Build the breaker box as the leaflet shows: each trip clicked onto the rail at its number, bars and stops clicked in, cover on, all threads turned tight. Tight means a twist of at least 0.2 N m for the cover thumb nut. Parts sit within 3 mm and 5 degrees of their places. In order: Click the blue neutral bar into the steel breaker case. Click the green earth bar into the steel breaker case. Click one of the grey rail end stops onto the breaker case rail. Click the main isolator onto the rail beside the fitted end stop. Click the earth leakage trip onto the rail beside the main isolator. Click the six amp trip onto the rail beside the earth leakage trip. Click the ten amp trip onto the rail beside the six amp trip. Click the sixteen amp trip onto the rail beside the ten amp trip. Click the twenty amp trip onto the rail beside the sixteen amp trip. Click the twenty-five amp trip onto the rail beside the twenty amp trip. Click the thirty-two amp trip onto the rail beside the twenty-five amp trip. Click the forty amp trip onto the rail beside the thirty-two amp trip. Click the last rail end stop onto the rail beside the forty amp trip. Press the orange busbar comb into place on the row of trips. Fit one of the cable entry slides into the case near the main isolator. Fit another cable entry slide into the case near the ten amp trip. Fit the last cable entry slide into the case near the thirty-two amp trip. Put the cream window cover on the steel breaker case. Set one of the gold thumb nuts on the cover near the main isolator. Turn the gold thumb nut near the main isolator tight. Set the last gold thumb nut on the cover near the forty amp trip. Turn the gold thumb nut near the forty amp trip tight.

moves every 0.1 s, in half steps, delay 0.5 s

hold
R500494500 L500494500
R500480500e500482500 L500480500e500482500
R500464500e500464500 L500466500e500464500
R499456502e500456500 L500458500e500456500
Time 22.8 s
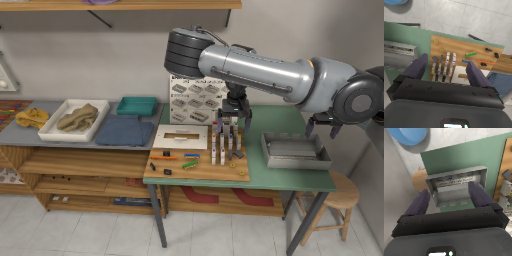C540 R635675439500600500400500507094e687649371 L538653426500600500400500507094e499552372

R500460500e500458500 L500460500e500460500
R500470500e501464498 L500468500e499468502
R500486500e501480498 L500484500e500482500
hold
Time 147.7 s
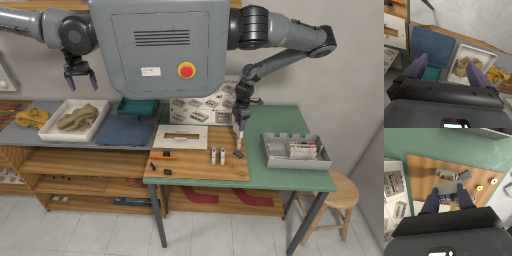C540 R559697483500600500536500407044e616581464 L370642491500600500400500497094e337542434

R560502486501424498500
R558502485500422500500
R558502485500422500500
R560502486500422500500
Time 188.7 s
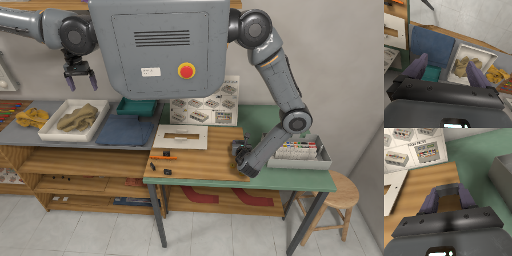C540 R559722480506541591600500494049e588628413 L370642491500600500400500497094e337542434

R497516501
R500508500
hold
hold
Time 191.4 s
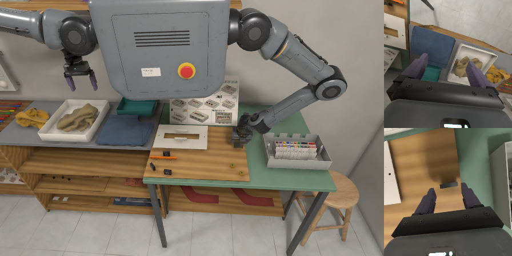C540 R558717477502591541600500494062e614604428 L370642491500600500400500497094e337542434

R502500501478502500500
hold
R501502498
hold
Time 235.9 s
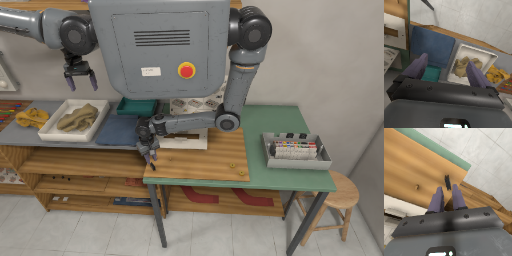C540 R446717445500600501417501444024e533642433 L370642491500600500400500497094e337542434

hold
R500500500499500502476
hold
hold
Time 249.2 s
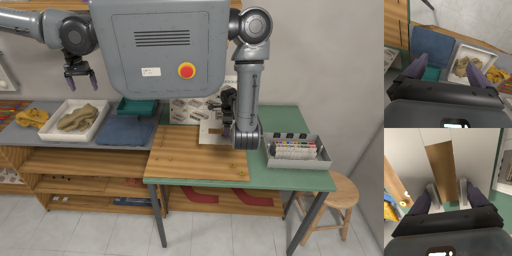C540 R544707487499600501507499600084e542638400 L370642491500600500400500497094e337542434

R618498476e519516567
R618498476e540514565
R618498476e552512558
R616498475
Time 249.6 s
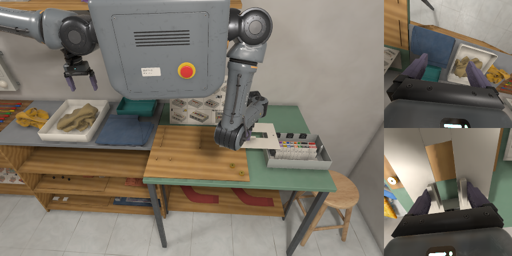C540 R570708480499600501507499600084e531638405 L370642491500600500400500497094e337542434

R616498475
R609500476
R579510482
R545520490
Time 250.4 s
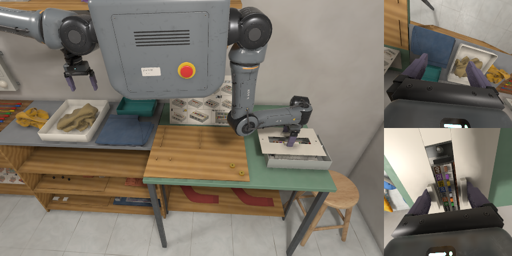C540 R617708470499600501507499600084e548642428 L370642491500600500400500497094e337542434

R500508500
R501514503
R502516501
R500516500
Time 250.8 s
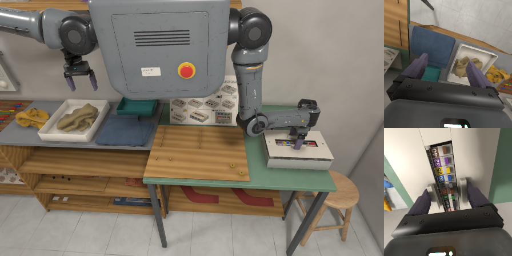C540 R626711468500600501507499600084e555642426 L370642491500600500400500497094e337542434

R500516500
R500514500
hold
hold
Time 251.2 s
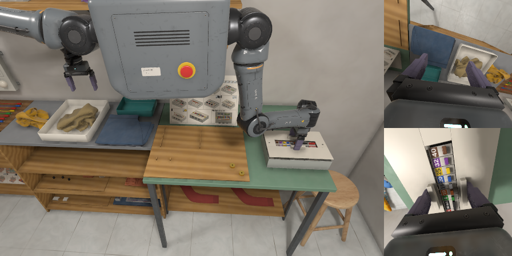C540 R626713468499600501507499600084e556642424 L370642491500600500400500497094e337542434

hold
R500502500
R500502500500500500511
hold
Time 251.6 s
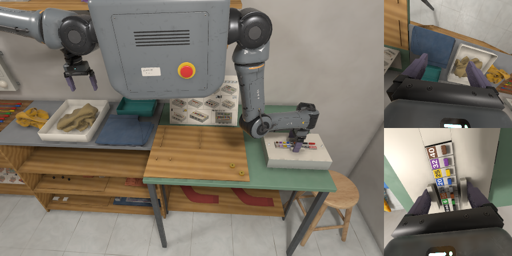C540 R626716468500600501507499600084e557641422 L370642491500600500400500497094e337542434

hold
hold
hold
hold
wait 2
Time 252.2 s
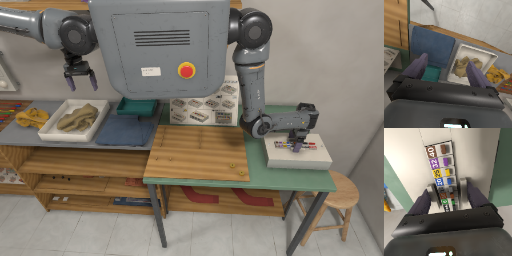C540 R626716468500600501507499600084e558641422 L370642491500600500400500497094e337542434

R497468501
R486442498500494500460
R448458488500470500460
R406488473500448500460e427506485
R387502464500438500500e424500459
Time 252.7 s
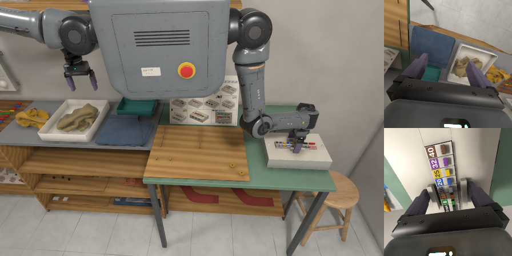C540 R626717468500600501507499600094e558641422 L370642491500600500400500497094e337542434

R384504465499434502460e418492445
R384504469499434502473e428482424
R384506469500434500500e460472388
R388508469500436500500e493458361
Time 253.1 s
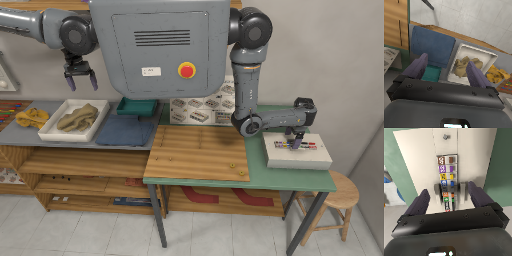C540 R619708466500600501492499600089e549642426 L371642491500600500400500497094e337542434

R388510469500436500500e521442353
R387518473500438500500e554430359
R389528472501440503500e587426382
R390534470501440503500e612432418
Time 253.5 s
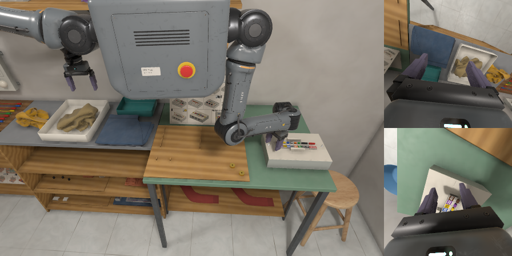C540 R593709459500600501446500584054e533640413 L370642491500600500400500497094e337542434

R392534471502440501500
R409528472502450501500
R437520479500464500500
R466512488500480500500
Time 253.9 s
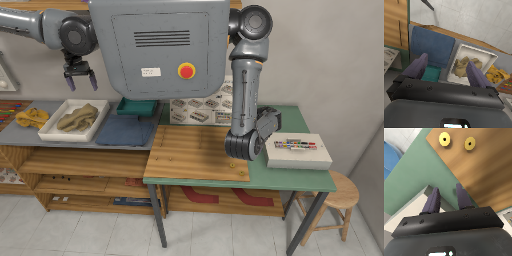C540 R569712452501600500413501550040e538629381 L370642491500600500400500497094e337542434

hold
hold
hold
R502524501499500502500
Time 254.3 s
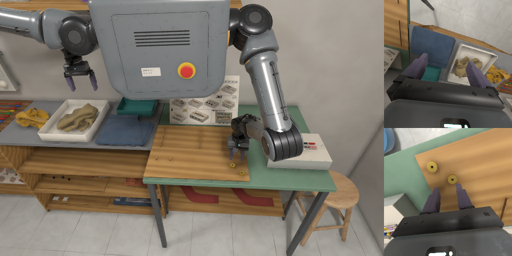C540 R549718447500600500401500512040e562617371 L370642491500600500400500497094e337542434

R503548499
R502552501
R502542501
R500524500
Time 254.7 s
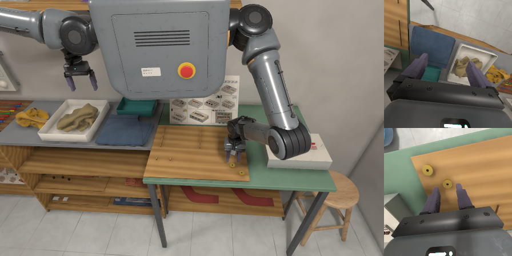C540 R546719446500600500400500506040e567617372 L370642491500600500400500497094e337542434

R500508500
hold
R500500500500502500460
hold
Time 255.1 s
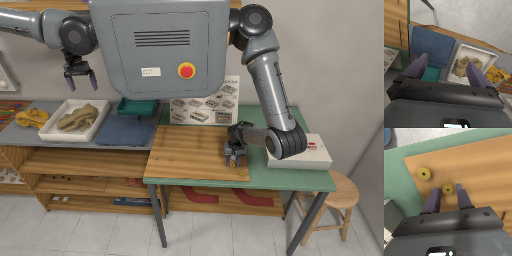C540 R547729446500600500400500506040e566620375 L370642491500600500400500497094e337542434

hold
hold
hold
hold
hold
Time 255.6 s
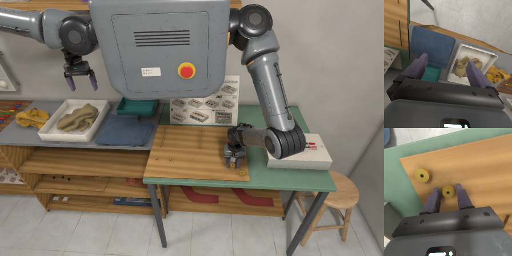C540 R546731446500600500400500507040e566621376 L370642491500600500400500497094e337542434

hold
hold
hold
R504468500500496500500
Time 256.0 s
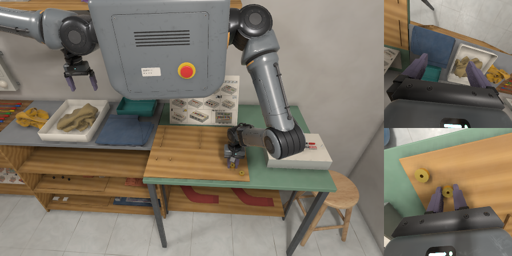C540 R546731446500600500400500507026e566621376 L370642491500600500400500497094e337542434

R514438502500488500500
R551442509500462500500
R584460514500436500500
R603466516500422500500
R603468516499420502500
R603470516499422502500
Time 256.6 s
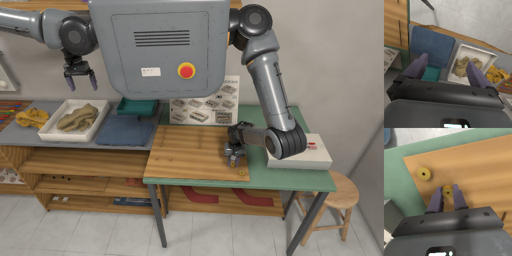C540 R547726446500600500400500505026e566620375 L370642491500600500400500497094e337542434

R603470516500422500500
R601472515498422499500
R601478517500422500500
R602486518500422500500
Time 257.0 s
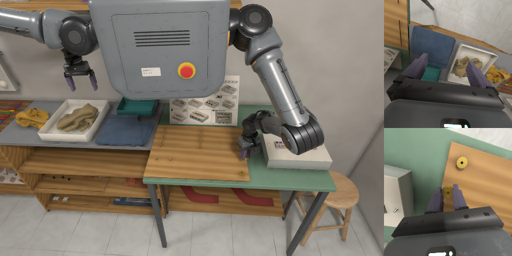C540 R565717449500600501409500458026e577615376 L370642491500600500400500497094e337542434

R603492516501422498500
R601496517501422498500
R601496517500422500500
R601496517500422500500
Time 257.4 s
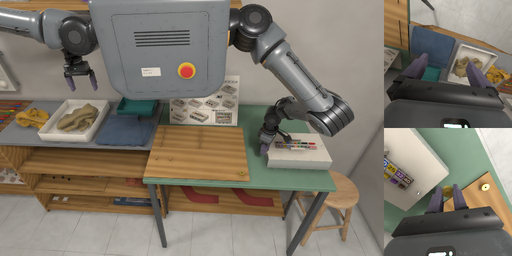C540 R587710452499600500449499414026e598606385 L370642491500600500400500497094e337542434

R601498517501422498500
R601498515501420498500
R601498517500420500500
R602496518500422500500
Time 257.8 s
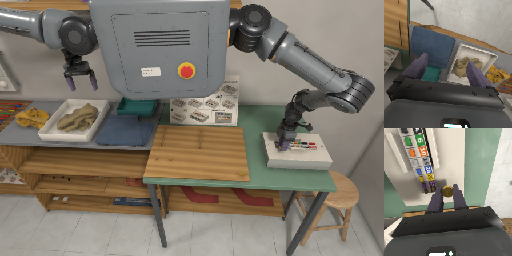C540 R610709456500600500507500400026e612594396 L370642491500600500400500497094e337542434

R602496518503422499500
R600498514501422498500
R593500513501428498500e495528542
R570512511500446500500e485546535
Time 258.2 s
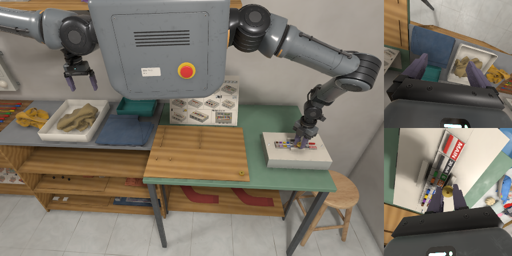C540 R632708460500600500562500422026e621585409 L370642491500600500400500497094e337542434

R541524506500466500500
R518520504500482500500
hold
hold
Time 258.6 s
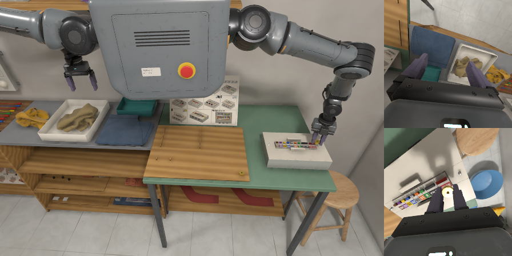C540 R654708463500600500595500470026e624582422 L370642491500600500400500497094e337542434

R500500500
hold
hold
R499506502
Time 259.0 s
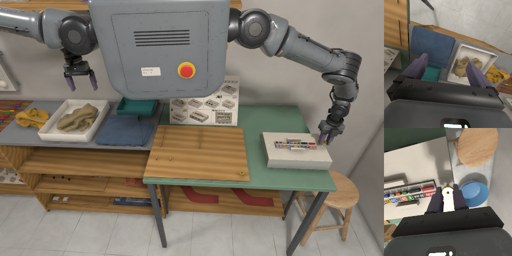C540 R662711465500600501600500492026e621590429 L370642491500600500400500497094e336542434

R496514503498498499500
R496514503
R499512502
R500512500
R500514500
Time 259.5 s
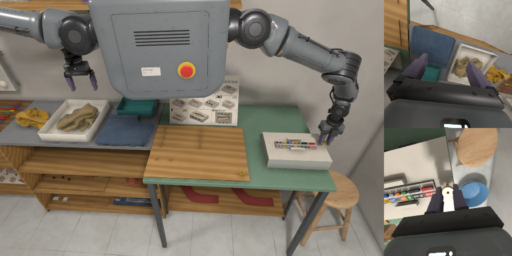C540 R663711465500600501600500492026e621591429 L370642491500600500400500497094e337542434

R500510500
hold
hold
R499504502
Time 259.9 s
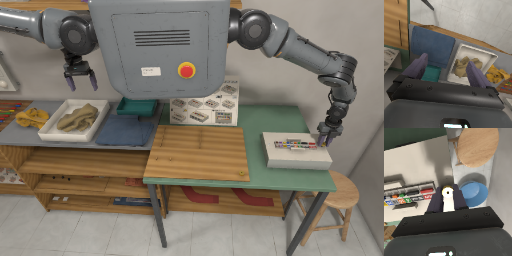C540 R662714465500600500600500492026e620594431 L370642491500600500400500497094e336542434

R499502502500508500500
R499502502500546500500
R499502502500586500500
R499502502500604500500
R500502500500610500500
R500502500500610500500
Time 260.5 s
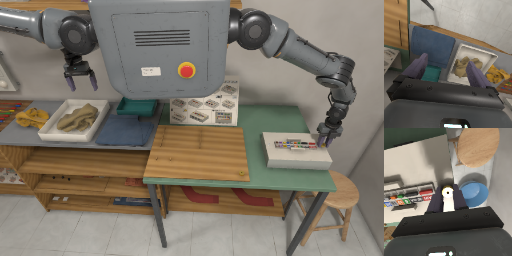C540 R662715465500600500600500492026e619595432 L370642491500600500400500497094e336542434

R500502500500608500500e485528495
R500502500500610500500
R500502500502610501500
R500502500501610503500
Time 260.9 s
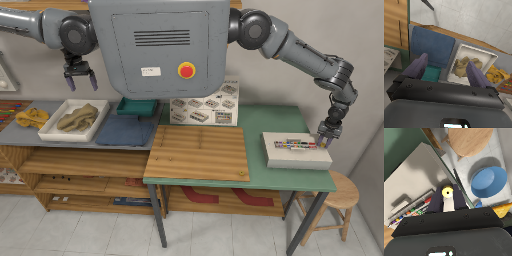C540 R662715465500600499582500443026e618598431 L370642491500600500400500497094e337542434

R500502500499610502500
R500502500500608500500
R500502500500610500500
R501502498499610502500
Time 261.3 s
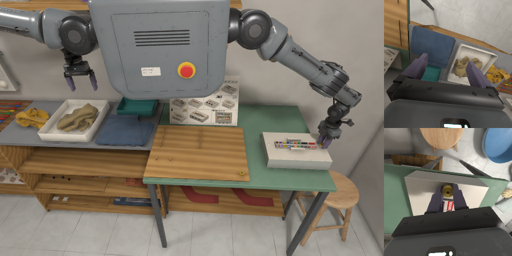C540 R662716465500600500514500401026e615603429 L370642491500600500400500497094e337542434

R501502498499610502500
R501502498499610502500e482526496
R501502498499608502500
R498502499499608502500
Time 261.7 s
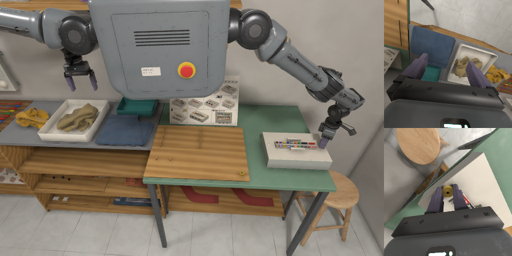C540 R662716465499600501437500422026e612606428 L370642491500600500400500497094e337542434

R498502499499610502500
R498502499501610503500
R498502499501610503500
R498502499501610503500
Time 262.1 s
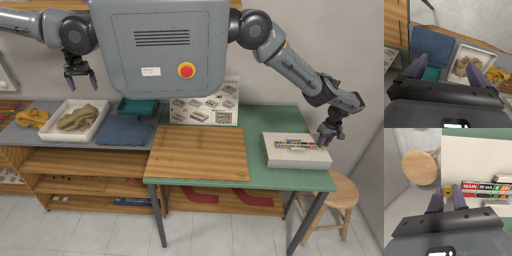C540 R662716465499600501400500493026e609611427 L370642491500600500400500497094e337542434

R498502499502610501500
R498502499502608501500
R498502499501602503500
R498502499501564503500
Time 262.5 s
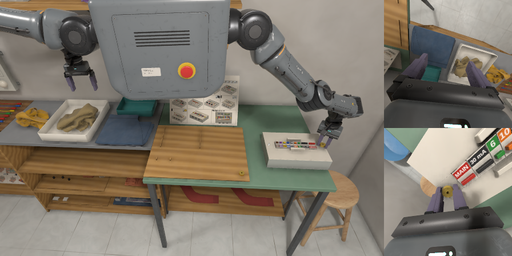C540 R662716465500600501427499568026e605616426 L370642491500600500400500497094e337542434

R498502499502524501500
hold
hold
R498502499500500500510
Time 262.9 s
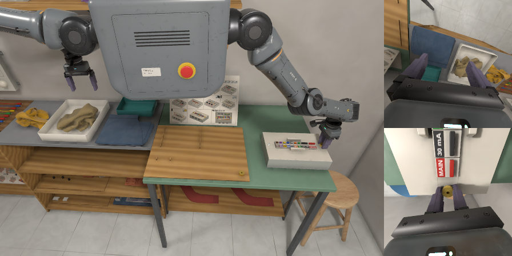C540 R663716465501600501490499600026e599622426 L371642491500600500400500497094e337542434

R498502499500500500507
hold
R500502500
R502500501500492500500
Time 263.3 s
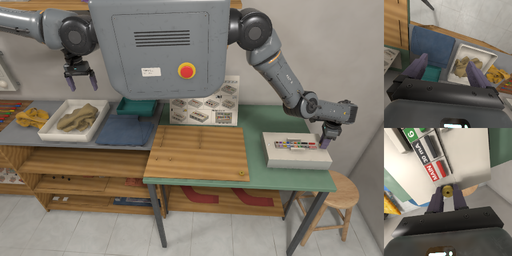C540 R662716465500600501528499596026e596624427 L371642491500600500400500497094e337542434

R501498503500456500500
R502498501501418498500
R503498499501400498500
R498500499500398500500
R499500502500398500500
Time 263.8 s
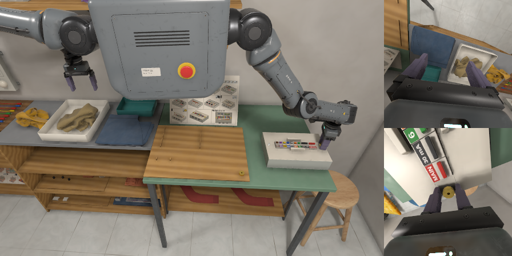C540 R662716465500600501528499596036e596624427 L370642491500600500400500497094e337542434

R500500500500398500500
R500500500500398500500
R500500500500398500500
R500498500500398500500
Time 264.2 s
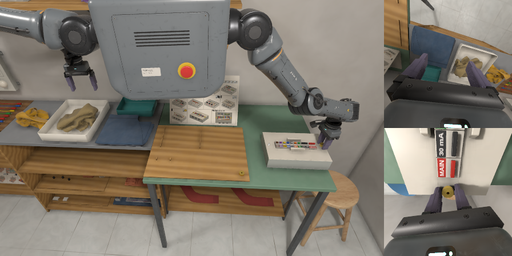C540 R662716465501600501477499597033e601620425 L370642491500600500400500497094e337542434

R501498498500398500500
R501500498500396500500
R500500500500396500500
R499500502500398500500e506488505
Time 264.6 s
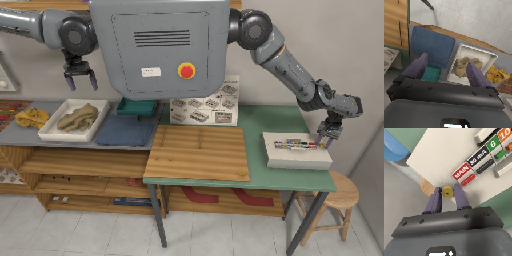C540 R662716465500600501415499553033e606614426 L370642491500600500400500497094e337542434

R500500500500398500500
R498500499500398500500
R502498501503398499500
R500500500503396499500
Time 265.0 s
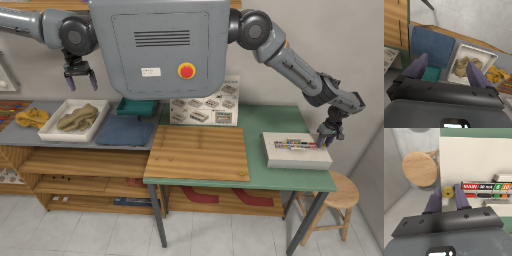C540 R662716465499600501403499477033e610609428 L370642491500600500400500497094e337542434

R499500497500396500500
R500500500500398500500
R501500503501406498467
R500500500501442498500
